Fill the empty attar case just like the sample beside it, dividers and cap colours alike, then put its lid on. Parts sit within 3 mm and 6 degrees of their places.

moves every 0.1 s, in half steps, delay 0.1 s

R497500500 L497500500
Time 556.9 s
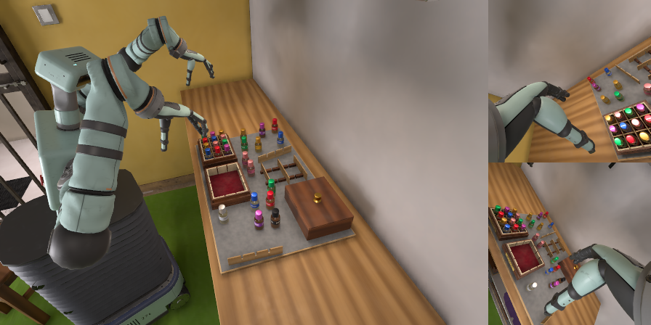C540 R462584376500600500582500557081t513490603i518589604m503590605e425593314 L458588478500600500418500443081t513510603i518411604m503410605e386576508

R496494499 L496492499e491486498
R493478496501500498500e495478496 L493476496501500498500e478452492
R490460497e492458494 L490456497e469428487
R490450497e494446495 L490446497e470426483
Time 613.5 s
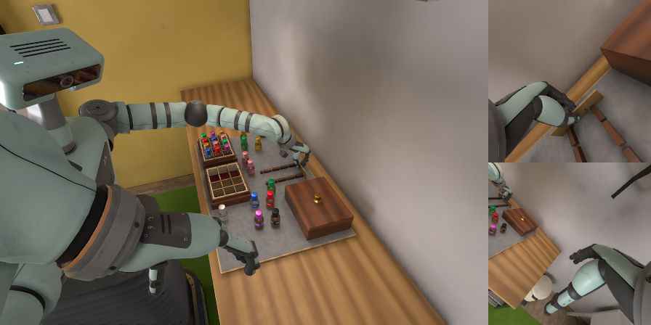C540 R487565284500600500597500526081t513490603i518589604m503590605e430573237 L546660435500600500403500474000t513468605i518455606m504455606e453610454

L496498502
L496478502
L493458499500502500500
L477454496500514500500e488474537
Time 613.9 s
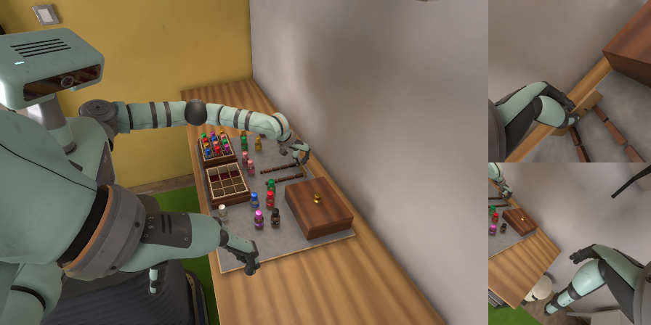C540 R487565284500600500597500526081t513490603i518589604m503590605e430573237 L545656435500600500403500475001t513467604i517454605m504453605e453609455

L461460496500528500500
L449470496500534500500
L443476496497536500500
L440482494499538502500
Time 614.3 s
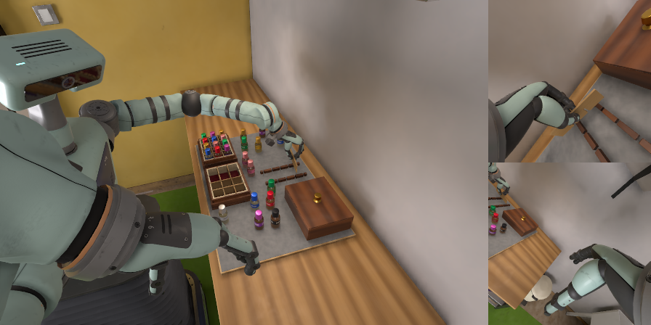C540 R487565284500600500597500526081t513490603i518589604m503590605e430574237 L537648434500600501400500495001t513467604i517454605m504453605e448605465

L440486494499536502500
L440488494499536502500
L438488493499538502500
L437486494499538502500
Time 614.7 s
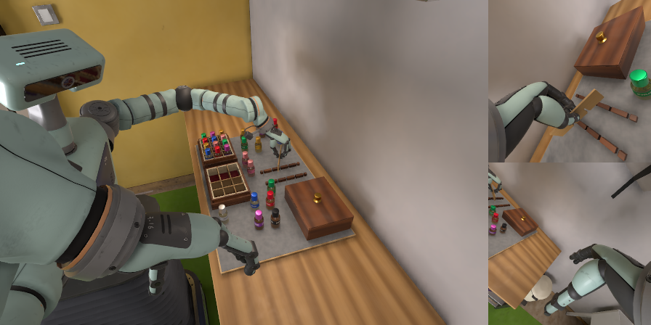C540 R487565284500600500597500526081t513490603i518589604m503590605e430574237 L524645432500600501402500522001t513467604i517454605m504453605e440605475

L439486495499538502500
L440488494499536502500
L440488494499536502500
L440488494499538502500
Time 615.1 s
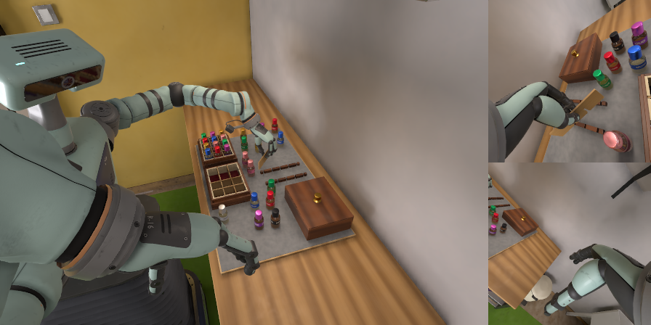C540 R487565284500600500597500526081t513490603i518589604m503590605e430574237 L511641431500600500412500548001t513467604i517454605m504453605e431604483

L440488494500538500500
L440488494500538500500
L437488494499538502500
L437492494499536502500
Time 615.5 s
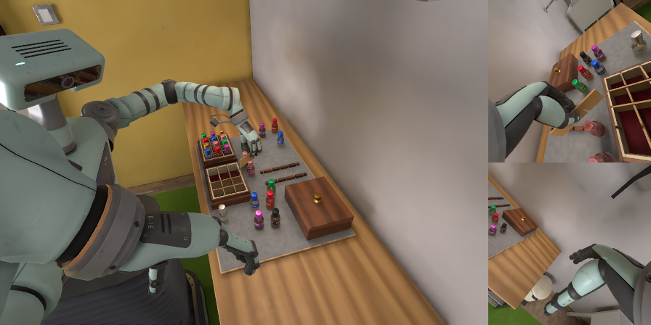C540 R487565284500600500597500526081t513490603i518589604m503590605e430574237 L498638429501600500429500571001t513467604i517454605m504453605e424603488

L438494493499536502500
L440498494499538502500
L440504494499538502500
L440514494499536502500
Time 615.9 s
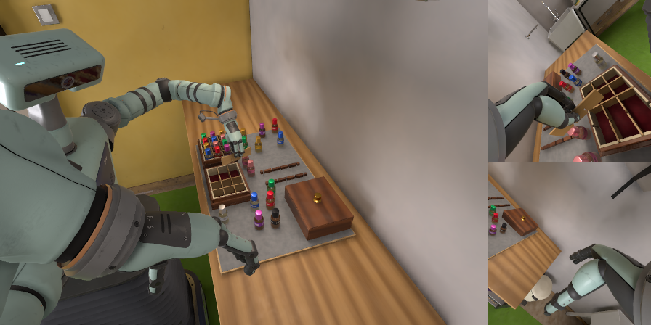C540 R487565284500600500597500526081t513490603i518589604m503590605e430574237 L485637428501600500451500587001t513467604i517454605m504453605e418602491

L444522495499534502500
L457538495500522500500
L471548497
L484534497
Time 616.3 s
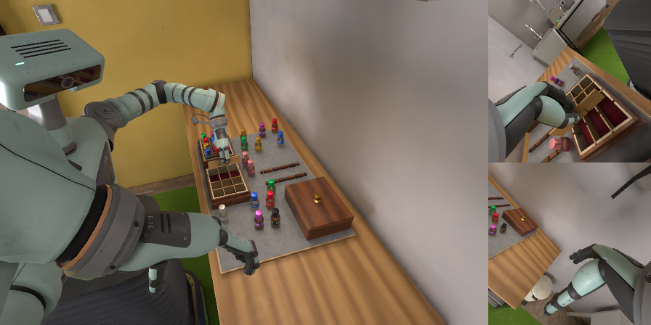C540 R487565284500600500597500526081t513490603i518589604m503590605e430574237 L475643427501600500469500595001t513467604i517454605m504453605e413605493

hold
hold
hold
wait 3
L496510499501504496500
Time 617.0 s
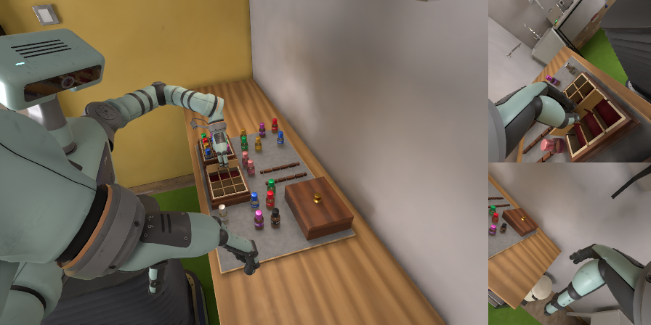C540 R487565284500600500597500526081t513490603i518589604m503590605e430574237 L474646426500600500469500595001t513467604i517454605m504453605e411606493

L493516496501508490500
L493518496502506488500
L496516499502502491500
L499510502
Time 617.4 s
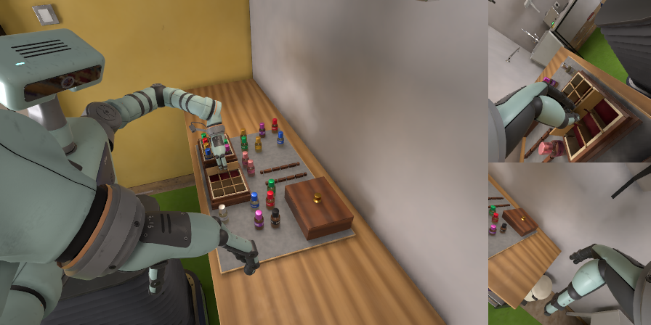C540 R487565284500600500597500526081t513490603i518589604m503590605e430574237 L473649426507600501473501596001t513467604i517454605m504453605e410608494

L502506501500500500500
L503506500499500504500
L502506501499500507500
L500506500
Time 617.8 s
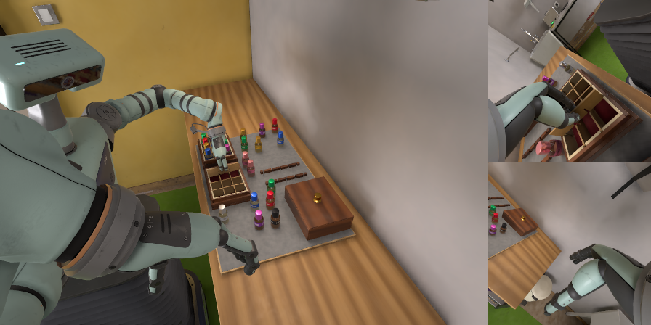C540 R487565284500600500597500526081t513490603i518589604m503590605e430574237 L474650426505600500473501596001t513467604i517454605m504453605e410609493

L497506500500500497500
L494504500
L494502500500500500500
L498504499499500504500
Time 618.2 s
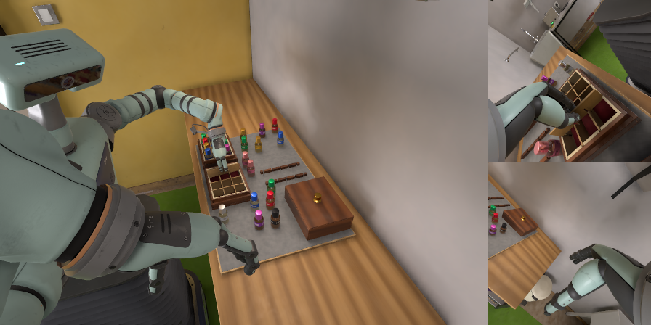C540 R487565284500600500597500526081t513490603i518589604m503590605e430574237 L473651426506600500473501596001t513467604i517454605m504453605e410610493

L501506498498500506500
L500504500499500504500
hold
hold
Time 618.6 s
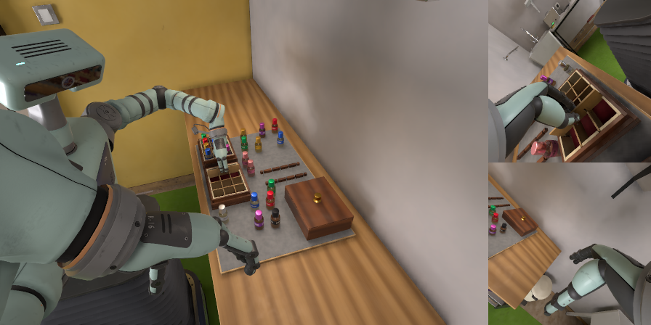C540 R487565284500600500597500526081t513490603i518589604m503590605e430574237 L474652426502600499473501596001t512467604i517454605m504453605e411610493

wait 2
L499508502501498498500t500496498i500503499m500502499
L499514502t500492497i500506498m500504499
L497516500t501491497i500507498
L498518499
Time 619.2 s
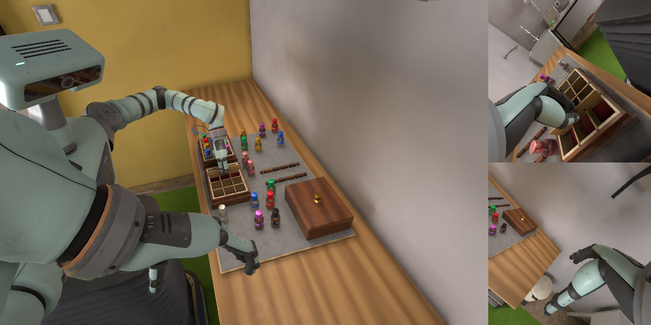C540 R487565284500600500597500526081t513490603i518589604m503590605e430574237 L474653426503600500472501596000t512466604i517454605m504454605e411611493

L498520499
L497520500
L499516502m500503498
L499512502
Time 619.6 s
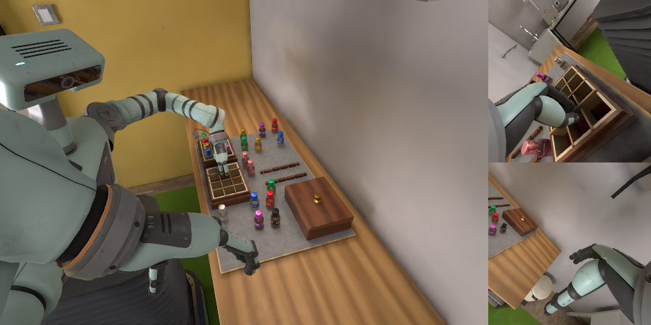C540 R487565284500600500597500526081t513490603i518589604m503590605e430574237 L474657426503600500472501596000t512466604i518455605m503454605e410613493

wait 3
Lt500496499i500503499m500502500
Lt500501500i500501500m500501500
Li500499500m500499500
Lt500501500i500498500m500498500
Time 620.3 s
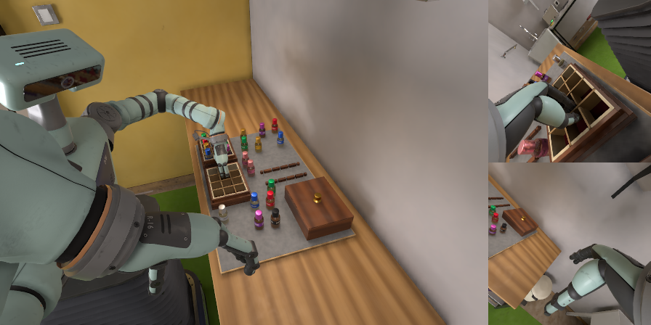C540 R487565284500600500597500526081t513490603i518589604m503590605e430574237 L474658426503600500472501596001t512467604i518455605m503454605e410614492

Lt500502500i500498500m500497500
Lt500503500i500497500m500497500
Lt500506500i500493500m500494500
Lt501506500
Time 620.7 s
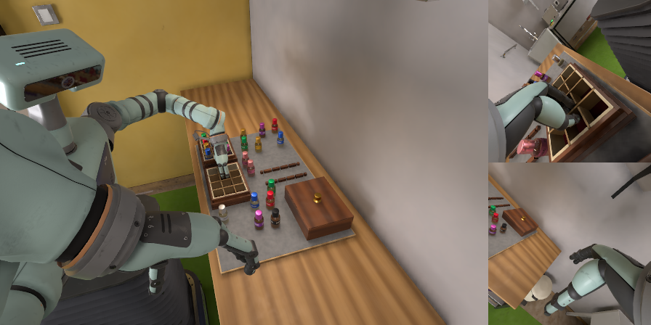C540 R487565284500600500597500526081t513490603i518589604m503590605e430574237 L474658426503600500472501596006t512470604i518452605m503451605e410614492

hold
Li500498500
L498490499t500502500m500499500
L498470499
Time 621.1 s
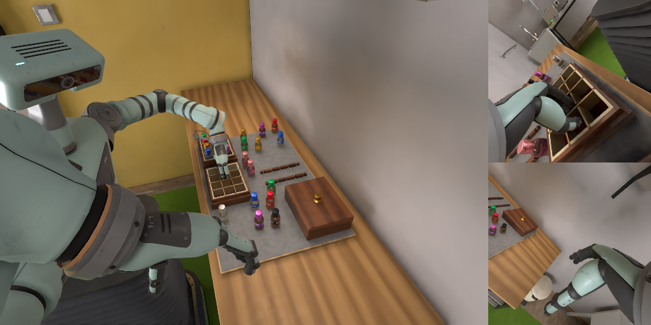C540 R487565284500600500597500526081t513490603i518589604m503590605e430574237 L474658426503600500472501596016t513475604i518446605m503446605e410614492

L507460488
L523464467
L539470447
L551474433499502502500
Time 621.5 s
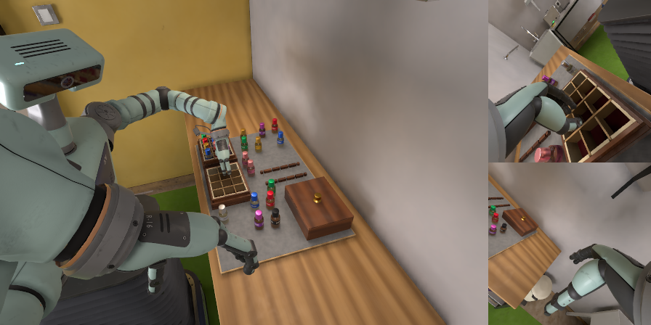C540 R487565284500600500597500526081t513490603i518589604m503590605e430574237 L477650421503600500472501596018t513476604i518446605m503446605e415611491

L556478424
L556480421499502502500
L556480421
L557484423500500500500
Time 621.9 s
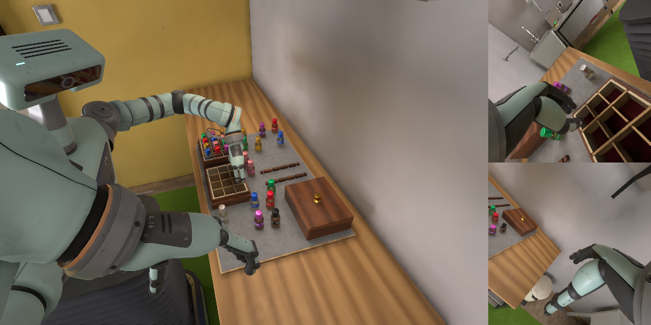C540 R487565284500600500597500526081t513490603i518589604m503590605e430574237 L490645405500600500474500597018t513476604i518446605m503446605e432611481

L549492432500500500500
L538502446
L523508467
hold
